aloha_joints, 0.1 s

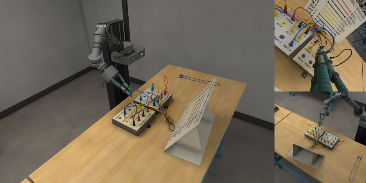R joints 76 -12 40 91 -96 -65 -5, 499 -483 166, 77 14 -63, 63 1 77, 14. Torso joints 764. Base. Camera 1163 -1201 832, -53 64 -56, 79 61 -5
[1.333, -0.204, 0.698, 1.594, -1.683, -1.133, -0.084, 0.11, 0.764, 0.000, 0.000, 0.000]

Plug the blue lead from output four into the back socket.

[1.388, -0.181, 0.854, 1.534, -1.553, -1.239, -0.299, 0.00, 0.764, 0.000, 0.000, 0.000]
